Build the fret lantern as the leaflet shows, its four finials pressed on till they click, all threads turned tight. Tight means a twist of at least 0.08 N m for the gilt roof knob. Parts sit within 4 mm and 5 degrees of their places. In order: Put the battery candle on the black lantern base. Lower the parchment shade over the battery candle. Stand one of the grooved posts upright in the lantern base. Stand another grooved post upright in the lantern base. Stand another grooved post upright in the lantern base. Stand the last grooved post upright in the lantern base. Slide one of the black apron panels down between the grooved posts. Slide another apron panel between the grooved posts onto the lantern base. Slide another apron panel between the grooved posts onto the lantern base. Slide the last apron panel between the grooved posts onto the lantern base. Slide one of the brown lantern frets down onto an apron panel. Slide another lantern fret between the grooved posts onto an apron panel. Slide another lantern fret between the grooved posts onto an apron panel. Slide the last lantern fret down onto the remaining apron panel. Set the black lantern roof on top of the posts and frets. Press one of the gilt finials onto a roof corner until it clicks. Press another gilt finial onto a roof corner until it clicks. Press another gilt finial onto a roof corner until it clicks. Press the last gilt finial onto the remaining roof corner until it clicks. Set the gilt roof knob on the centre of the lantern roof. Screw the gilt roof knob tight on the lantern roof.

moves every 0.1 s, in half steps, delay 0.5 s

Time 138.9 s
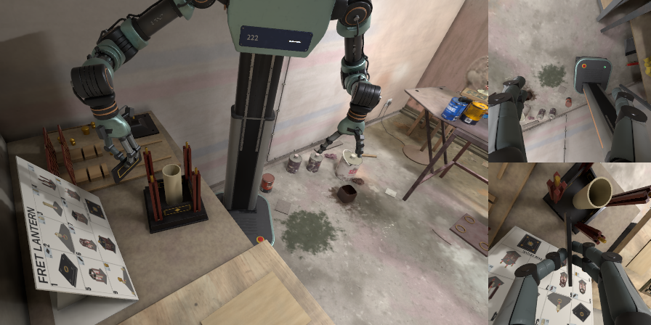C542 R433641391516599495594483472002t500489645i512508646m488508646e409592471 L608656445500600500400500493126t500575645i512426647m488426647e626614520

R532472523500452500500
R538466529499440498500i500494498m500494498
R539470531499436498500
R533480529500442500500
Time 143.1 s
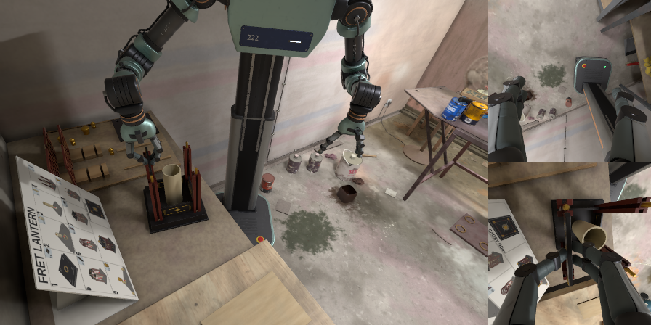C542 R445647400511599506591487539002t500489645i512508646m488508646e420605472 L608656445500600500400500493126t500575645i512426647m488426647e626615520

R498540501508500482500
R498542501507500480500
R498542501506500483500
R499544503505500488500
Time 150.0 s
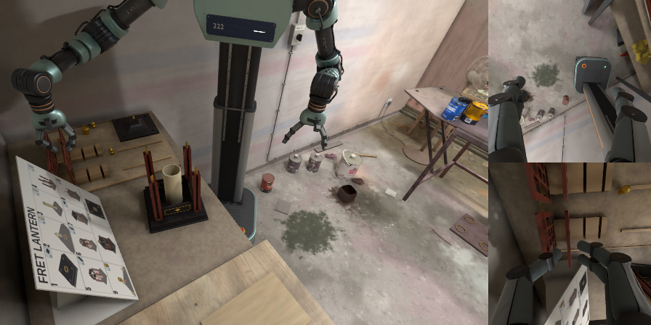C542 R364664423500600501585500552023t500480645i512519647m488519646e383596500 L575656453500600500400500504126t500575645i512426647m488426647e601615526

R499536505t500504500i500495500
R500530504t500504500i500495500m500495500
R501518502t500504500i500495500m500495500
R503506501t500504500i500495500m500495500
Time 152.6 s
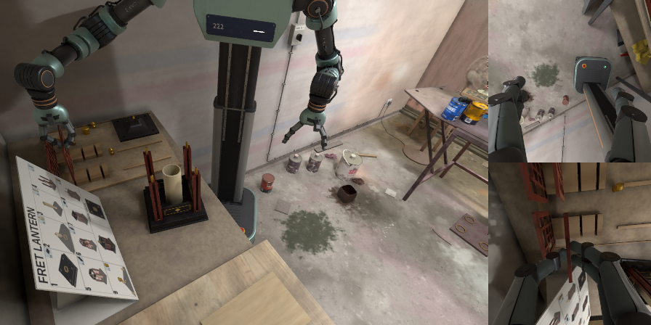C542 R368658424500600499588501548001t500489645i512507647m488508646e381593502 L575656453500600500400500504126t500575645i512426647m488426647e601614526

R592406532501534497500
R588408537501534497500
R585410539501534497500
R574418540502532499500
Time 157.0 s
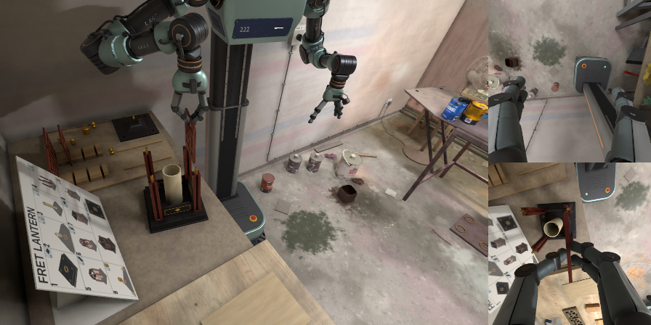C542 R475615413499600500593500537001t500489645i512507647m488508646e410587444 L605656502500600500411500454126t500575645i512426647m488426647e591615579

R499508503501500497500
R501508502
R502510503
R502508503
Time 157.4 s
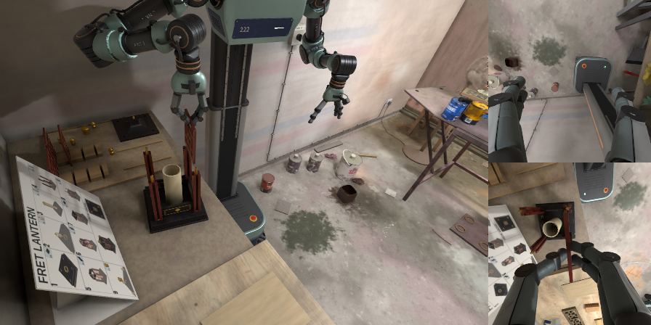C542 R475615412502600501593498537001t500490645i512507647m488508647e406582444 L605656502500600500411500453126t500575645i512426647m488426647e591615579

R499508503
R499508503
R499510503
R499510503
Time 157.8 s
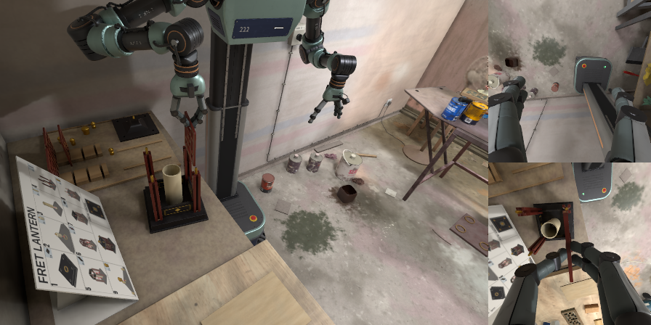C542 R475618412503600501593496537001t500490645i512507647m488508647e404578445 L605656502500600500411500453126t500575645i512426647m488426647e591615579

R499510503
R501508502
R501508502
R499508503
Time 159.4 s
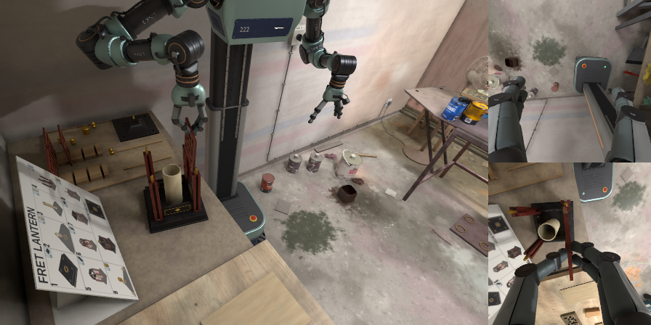C542 R475624413503600501593496537001t500490645i512508647m488508647e406585448 L605656502500600500411500453126t500575645i512426647m488426647e591615579

R499510503
R499510503
R499508505
hold
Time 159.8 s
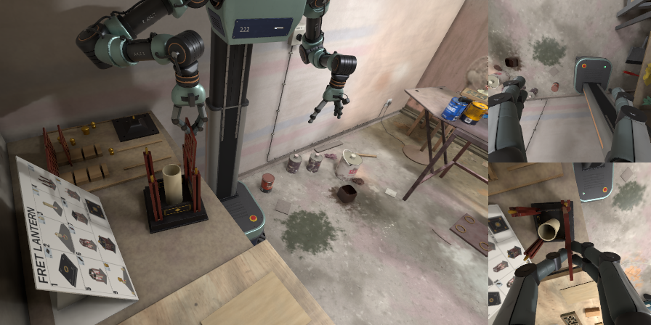C542 R475624413503600501593496537001t500490645i512508647m488508647e405585448 L605656502500600500411500453126t500575645i512426647m488426647e591615579

R498500504
Rt500511495m500489495
hold
R499492503
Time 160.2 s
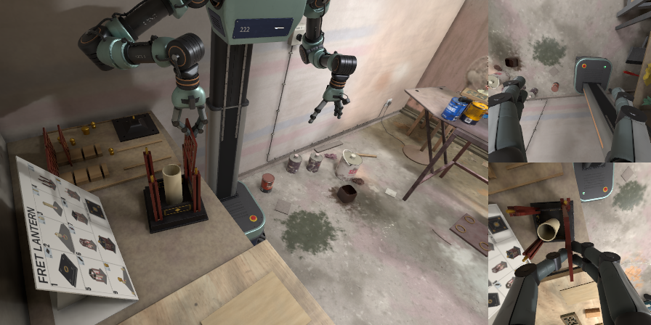C542 R476626412503600501593496537001t500490645i512508647m488508647e406586449 L605656502500600500411500453126t500575645i512426647m488426647e591615579

R499484503
R500478504
R500478504
R501478502
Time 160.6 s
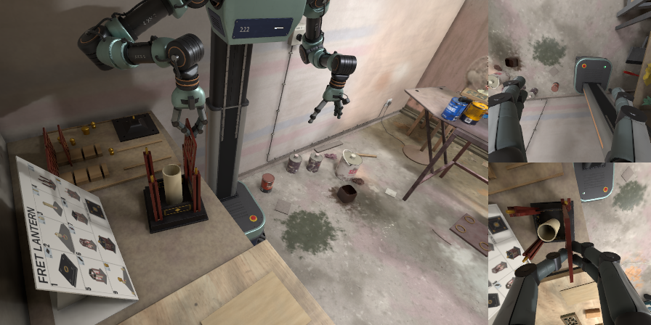C542 R475626412503600501593497537001t500490644i512508647m488508647e406586449 L605656502500600500411500453126t500575645i512426647m488426647e591615579

R501480502
R501486502
hold
R499498503
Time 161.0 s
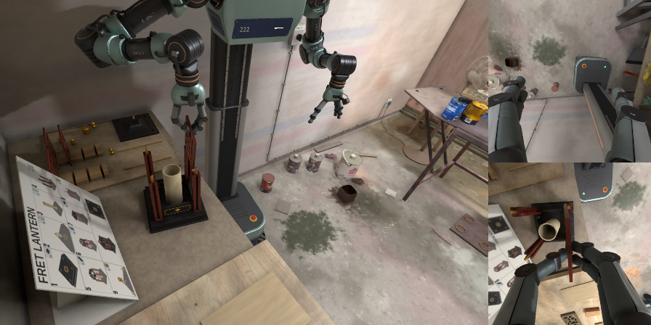C542 R475623413503600501593497537001t500490645i512508647m488508647e405584448 L605656502500600500411500453126t500575645i512426647m488426647e591615579

hold
hold
hold
R496498500495500499500
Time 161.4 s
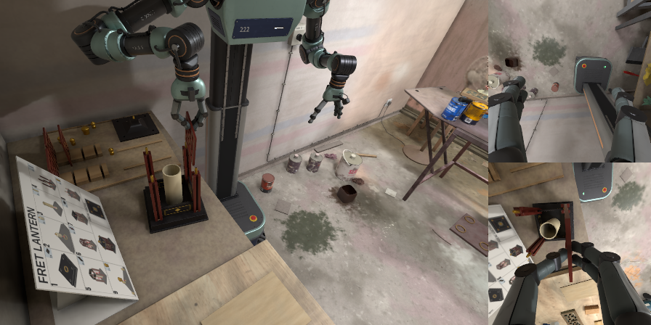C542 R475620413503600501593496537001t500490645i512508647m488508647e405581446 L605656502500600500411500454126t500575645i512426647m488426647e591615579

R497498502489500497500
R502496508490498494500e462336478
R506498510e483378482
Re498452492
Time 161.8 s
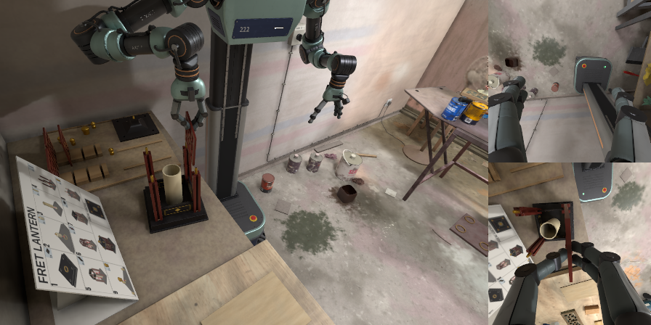C542 R475620413503600501593496537001t500490645i512508647m488508647e404581446 L605656502500600500411500453126t500575645i512426647m488426647e591615579

hold
hold
hold
hold
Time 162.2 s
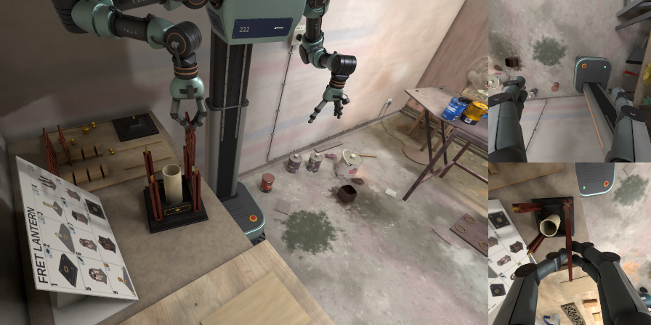C542 R475620413505600495592497538000t500490644i512508647m488508647e398560444 L605656502500600500411500454126t500575645i512426647m488426647e591615579

hold
hold
Rt500509496m500488495
hold
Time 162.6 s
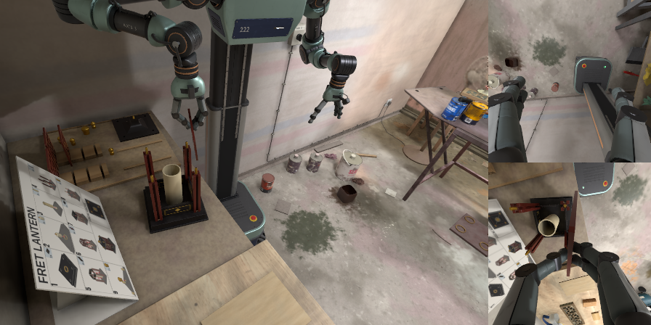C542 R476620413506600496592496538000t500491644i512505646m488508647e398554443 L605656502500600500411500453126t500575645i512426647m488426647e591615579

hold
hold
R507494492496496498500e506564510
R514492480491490496500
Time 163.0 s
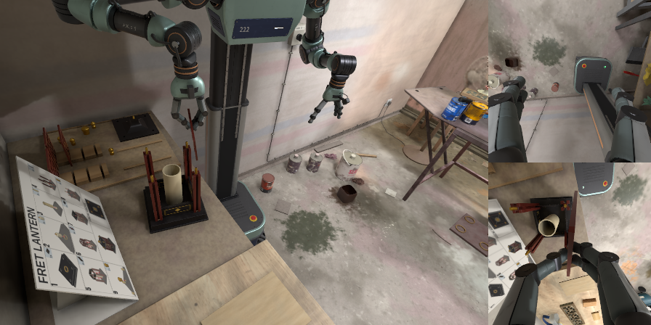C542 R476620413506600496592496538000t500491644i512505646m488508647e398554443 L605656502500600500411500453126t500575645i512426647m488426647e591615579

R522492474485486495500
R524492470484484496500
R528490465481482495500
R530488464482484497500
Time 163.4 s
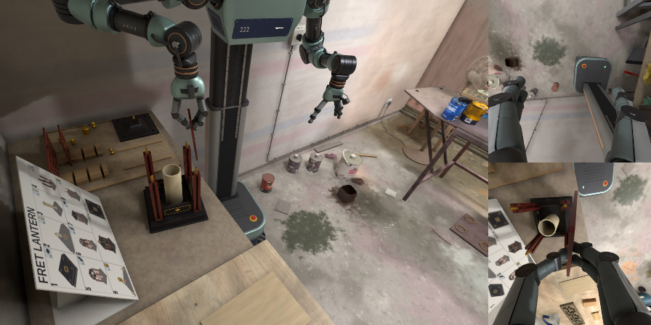C542 R476620413506600495592496539000t500491644i512505646m488508647e398554443 L605656502500600500411500453126t500575645i512426647m488426647e591615579

R530488464480484498500
R530488464480484498500
R528488465483484498500
R528490468483486498500
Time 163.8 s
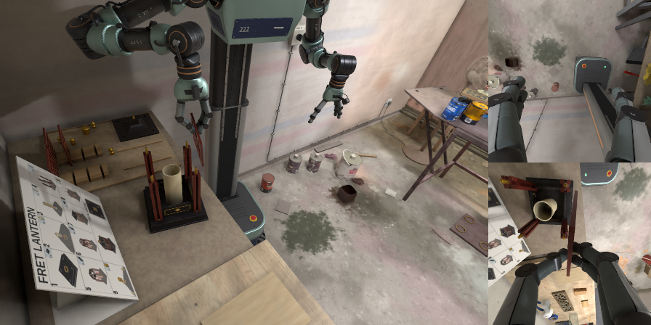C542 R481618406512598486587496549000t500491644i512505646m488508647e403577446 L605656502500600500411500454126t500575645i512426647m488426647e591614579

R525490472486488499500
R523490475488488500500
R522490478488488500500
R521492481490490499500
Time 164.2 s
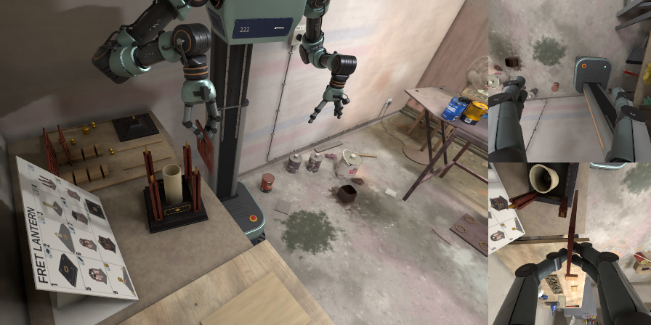C542 R487616397516595475581502559000t500491644i512505646m488508647e414595446 L605656502500600500411500454126t500575645i512426647m488426647e591614579

R518492487493492500500
R517492493494494501500
R508494498i500494497m500487494
R503496501
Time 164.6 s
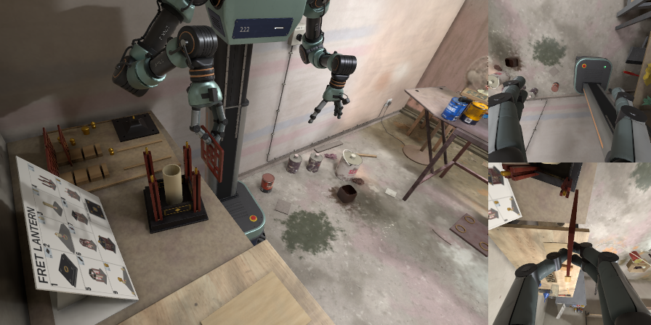C542 R493614390520593468575507566000t500491644i512505646m488508647e426605446 L605656502500600500411500453126t500575645i512426647m488426647e591614579

hold
hold
R499498503500498500500 B499502496
R499498503 B497509483
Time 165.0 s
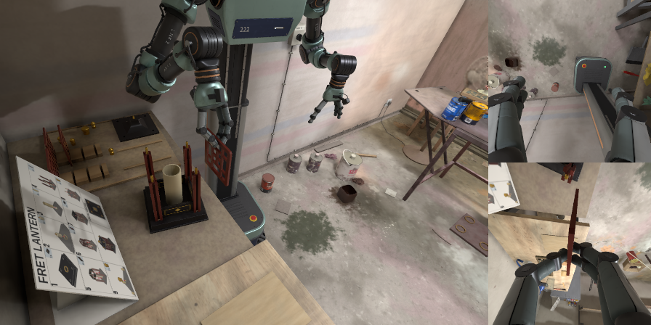C542 R497613387521591464571511570000t500491644i512505646m488508647e435610446 L605656502500600500411500453126t500575645i512426647m488426647e591614579

B494519465
B492529449
B491534440
B491536436
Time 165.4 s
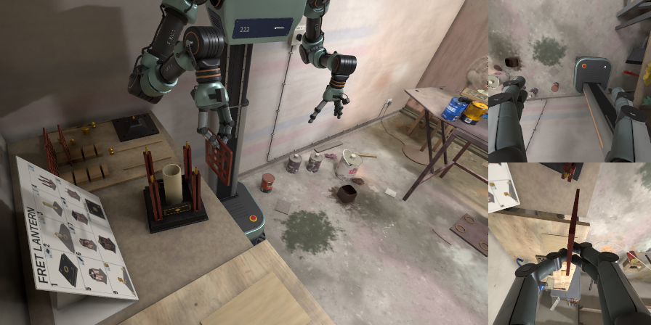C542 R497613387521591464571511570000t500491644i512505646m488508647e436610446 L605656502500600500411500454126t500575645i512426647m488426647e591614579

B491534440
B492529448
B494520462
B497510479
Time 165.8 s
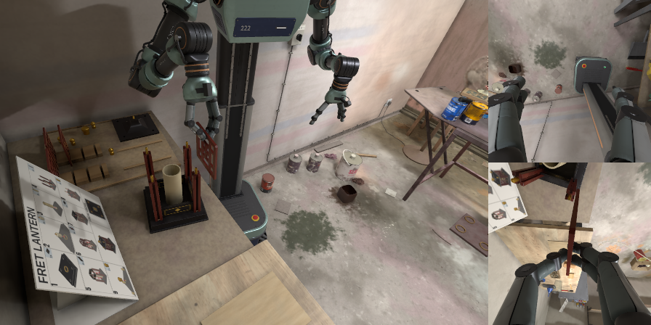C542 R487613396517591462578511562000t500491644i512505646m488508647e434610458 L607656497501600500407501464126t500575645i512426647m488426647e600614577

hold
hold
hold
hold
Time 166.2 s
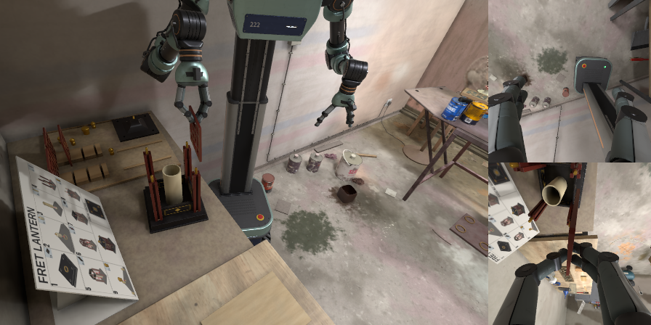C542 R477613412510591459587511548000t500491644i512505646m488508647e434610483 L613656492500600500402500480126t500575645i512426647m488426647e619615569

hold
hold
hold
hold
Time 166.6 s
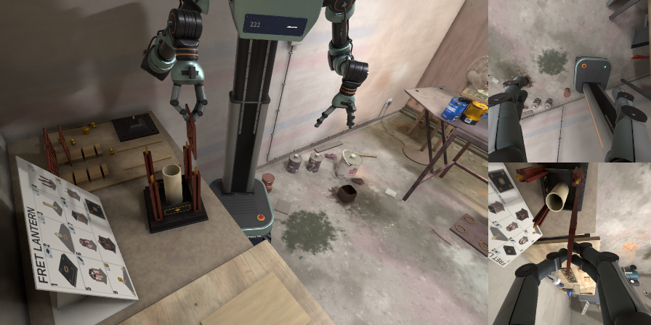C542 R474613413510591460588511546000t500491644i512505646m488508647e434610487 L612656490500600500402500482126t500575645i512426647m488426647e622615567

hold
hold
hold
Rt500509497i500495498m500486493
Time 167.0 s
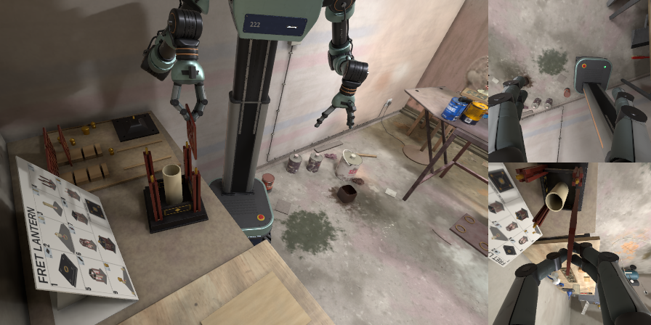C542 R475613413510591459588511546000t500491644i512505646m488508647e434610487 L612656490500600500402500482126t500575645i512426647m488426647e622614567

hold
hold
hold
R500508504496498505500
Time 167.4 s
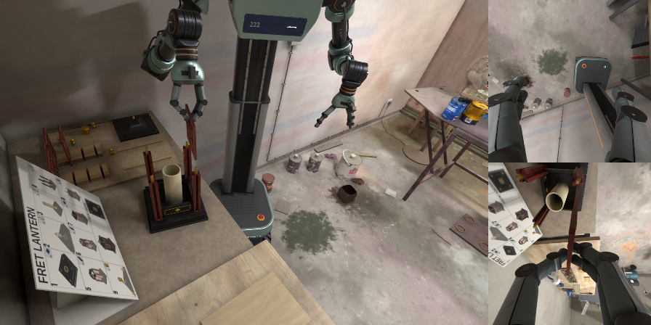C542 R475613413510591460588511546000t500491644i512505646m488508647e434610487 L612656490500600500402500482126t500575645i512426647m488426647e622614567

R500516507492496509500
R500524507493496508500
R500528507494498506500
R499532505
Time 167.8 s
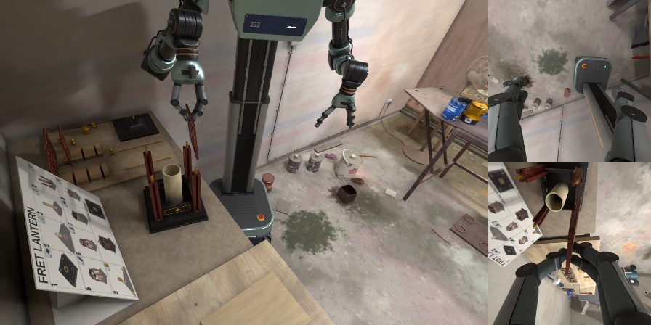C542 R475613413510591459588511546000t500491645i512505646m488507646e434610487 L612656490500600500402500482126t500575645i512426647m488426647e622614567

R499530503
R498518501
hold
hold
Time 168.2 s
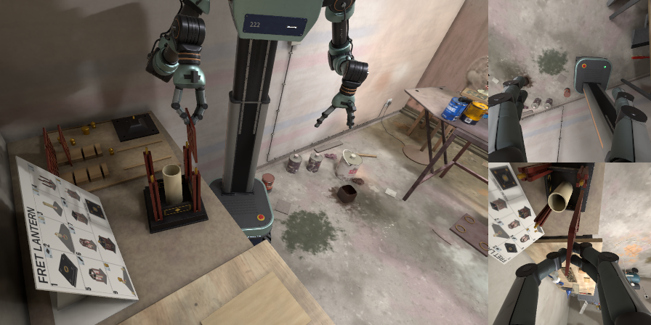C542 R475617414506590456586517547000t500490645i512505646m488507646e437613491 L612656490500600500402500482126t500575645i512426647m488426647e622614567

hold
hold
R502500503501498502500
R501504502500498504500
